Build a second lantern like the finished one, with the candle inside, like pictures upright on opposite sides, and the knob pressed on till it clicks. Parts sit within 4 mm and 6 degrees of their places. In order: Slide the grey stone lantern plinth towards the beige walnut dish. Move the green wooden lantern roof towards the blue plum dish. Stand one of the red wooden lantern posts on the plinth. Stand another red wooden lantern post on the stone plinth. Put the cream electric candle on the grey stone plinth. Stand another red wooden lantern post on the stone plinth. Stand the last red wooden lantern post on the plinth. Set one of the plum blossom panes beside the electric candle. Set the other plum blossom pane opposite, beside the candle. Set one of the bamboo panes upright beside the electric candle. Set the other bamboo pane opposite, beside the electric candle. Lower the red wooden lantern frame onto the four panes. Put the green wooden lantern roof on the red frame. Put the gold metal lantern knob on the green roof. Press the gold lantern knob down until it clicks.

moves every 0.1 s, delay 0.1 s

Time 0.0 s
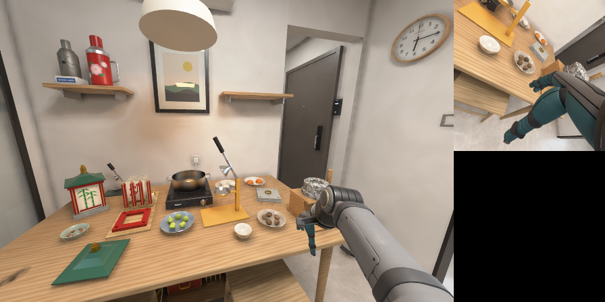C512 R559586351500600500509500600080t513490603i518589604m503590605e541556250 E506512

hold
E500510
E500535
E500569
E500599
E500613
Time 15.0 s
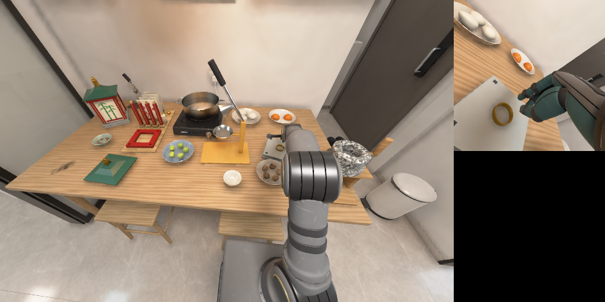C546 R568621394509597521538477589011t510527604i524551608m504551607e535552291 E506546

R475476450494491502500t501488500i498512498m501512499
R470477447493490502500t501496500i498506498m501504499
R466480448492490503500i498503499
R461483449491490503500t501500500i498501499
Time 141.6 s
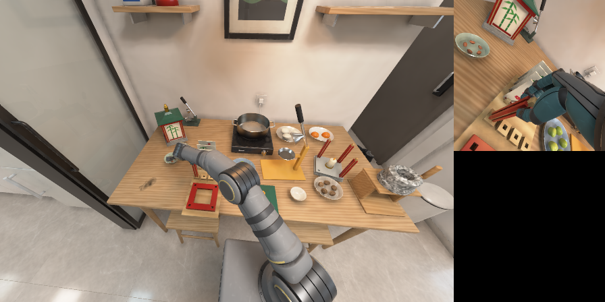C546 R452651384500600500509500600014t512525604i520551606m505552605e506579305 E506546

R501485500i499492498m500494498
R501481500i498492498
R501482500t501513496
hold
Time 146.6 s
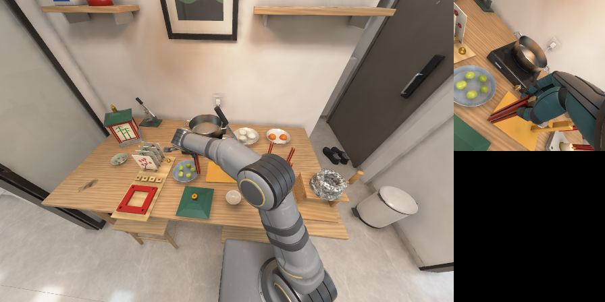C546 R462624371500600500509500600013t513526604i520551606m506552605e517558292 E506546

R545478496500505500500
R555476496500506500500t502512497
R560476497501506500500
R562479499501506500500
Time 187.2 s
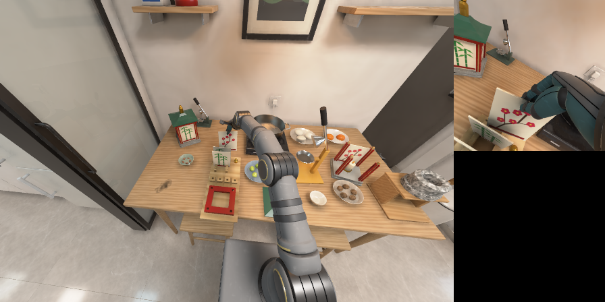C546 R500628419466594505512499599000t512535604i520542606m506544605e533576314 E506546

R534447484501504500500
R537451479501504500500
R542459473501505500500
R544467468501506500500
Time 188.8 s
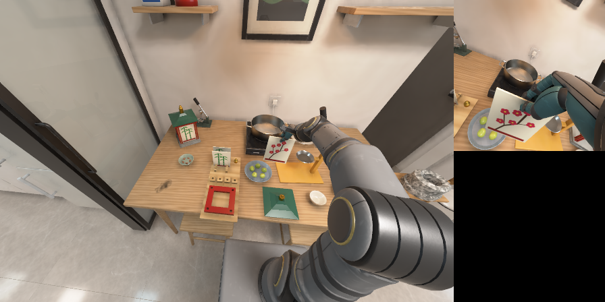C546 R558603372469593520539493592000t512535603i520542606m506544605e542543265 E506546

R509501491
hold
R501500500
hold
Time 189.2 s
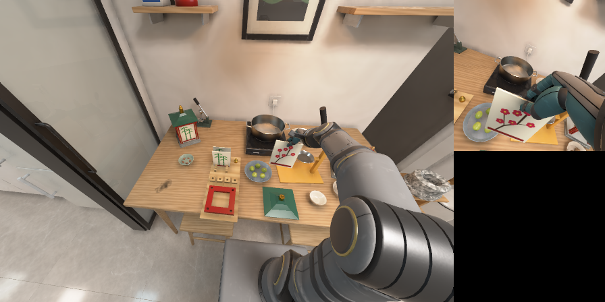C546 R562603367469593521541493591000t512535603i520542606m506544605e541542262 E506546

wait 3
R501500501
R501501501
hold
R500500501
hold
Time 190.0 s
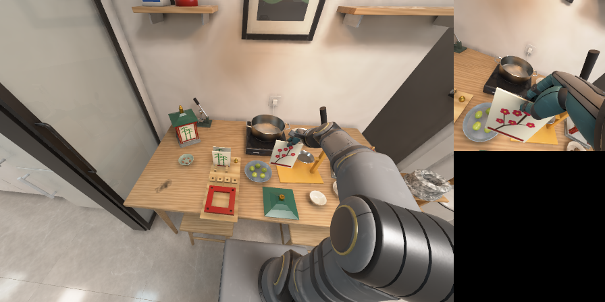C546 R562604367469593521541493591000t512535603i520542606m506544605e542542262 E506546

hold
hold
B500495500
Rt510539471m497477483 B501487500
B502477500
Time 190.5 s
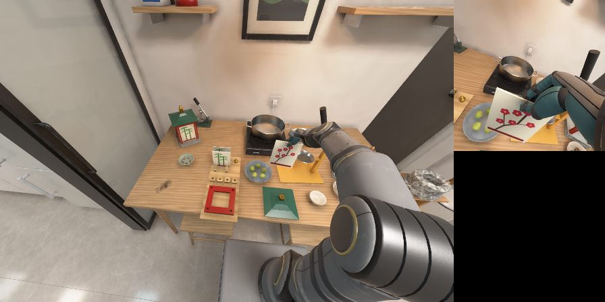C546 R562604367469593521541493591000t512535603i520542606m506544605e542542262 E506546

B503468500
B504459500
B505450500
B506443500
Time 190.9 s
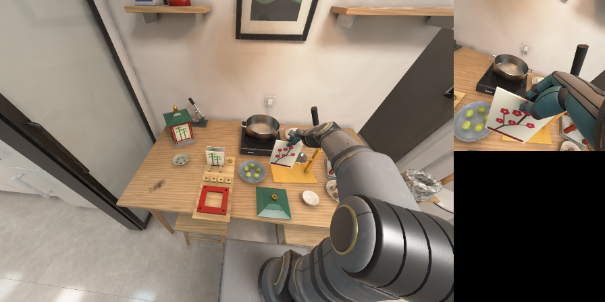C546 R563604367469593521541493591000t513535603i520542606m506544605e542542262 E506546

B506436500
B506431500
B507427500
B507426500
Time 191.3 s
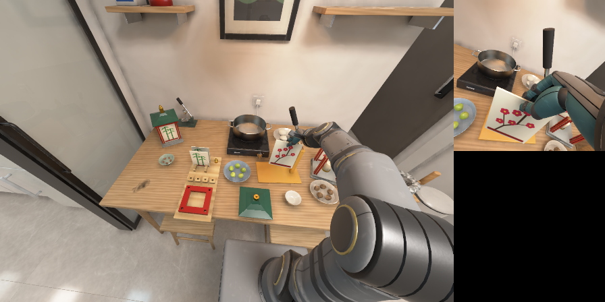C546 R563604367469593521541493591000t513535603i520542606m506544605e542542262 E506546

B507424501
B507424501
B507425500
B507429500
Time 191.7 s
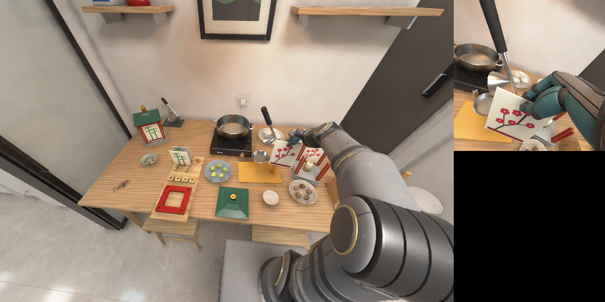C546 R562604368469593521541493591000t513535603i520542606m506544605e542542262 E506546

B507433500
B506438500
B505444500
B504451500
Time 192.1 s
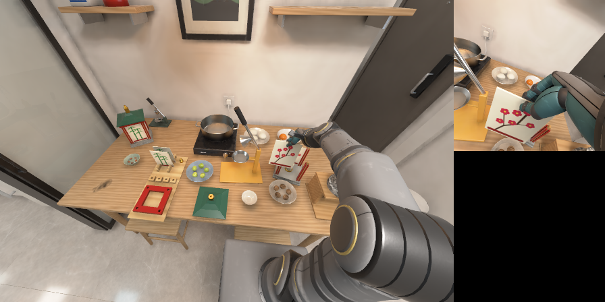C546 R562604367469593521541493591000t513535603i520542606m506544605e541542262 E506546

B504460500
B503469500
B502479500
B501489500
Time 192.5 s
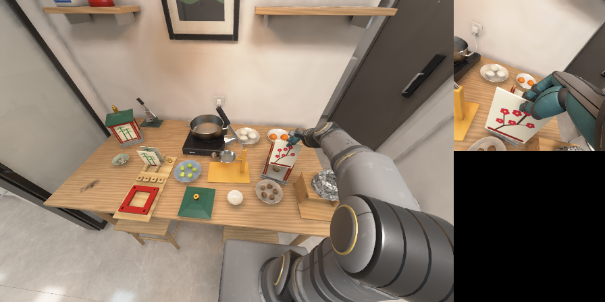C546 R562604368469593521541493591000t513535603i520542606m506544605e541542262 E506546

hold
hold
hold
hold
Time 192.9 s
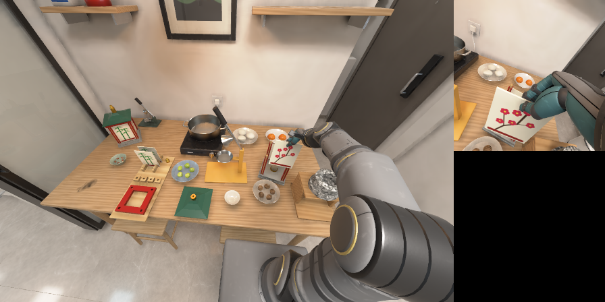C546 R562604367469593521541493591000t513535603i520542606m506544605e542542262 E506546

R501500502
R502500509501502500500
R504501518502505499500
R506503530503508499500
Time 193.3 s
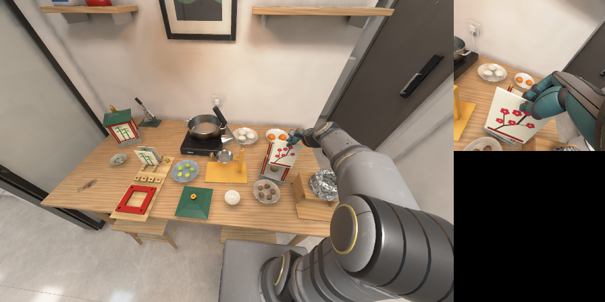C546 R562604368469593521541493591000t513535603i520542606m506544605e542542263 E506546

R507505537504510498500
R506508531503508499500
R504510519502505499500
R502508507
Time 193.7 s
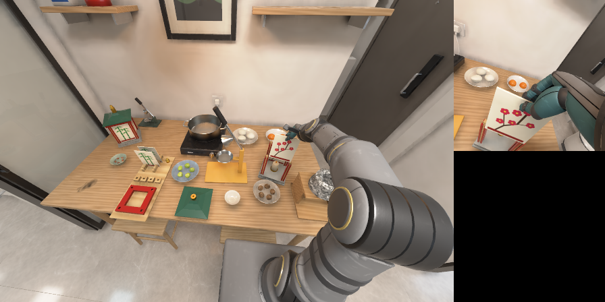C546 R564605379473592528550489586000t513535603i520542606m506544605e545544271 E506546

hold
hold
hold
R501502502501500499500
